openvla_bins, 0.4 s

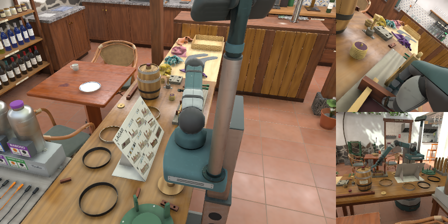R 153 -81 1828, -10 78 62, 24 -59 77, 6, tips 14 35 124, 20 56 126, 5 57 125. Base. Camera 1049, 0 -82 -57

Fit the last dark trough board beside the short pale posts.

128 127 125 130 129 132 0 128 128 128 128 128 128 128 128 128 128 128 128
